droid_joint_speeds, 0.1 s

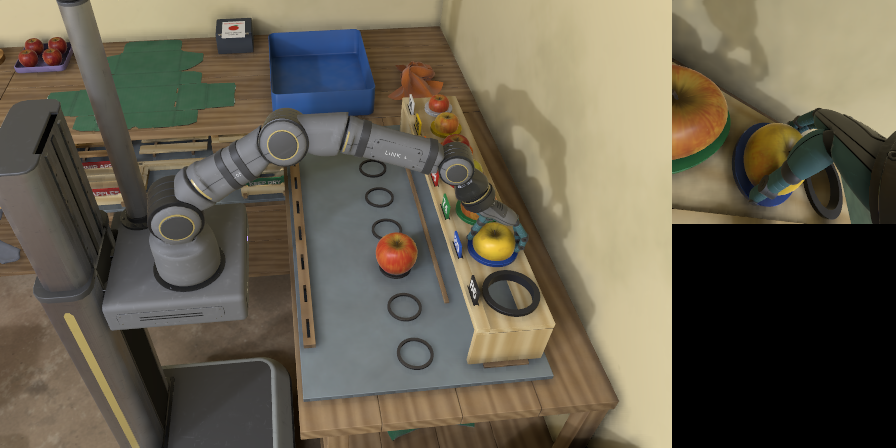R joints -7 50 -23 57 10 40 12, 689 -63 146, 0 0 -100, 94 -34 0, 81, tips 13 -11 103, 18 83 106, 3 82 105. Torso joints 512. Base. Camera 282 -873 1028, 7 71 -70, 99 -10 0

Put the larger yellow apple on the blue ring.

[0.01, -0.03, 0.00, -0.02, 0.00, 0.04, -0.01, 0.00, 0.000, 0.000, 0.000, 0.000, 0.012, -0.006, 0.000, 0.010, 0.000, 0.000, 0.000, 0.000, 0.00]
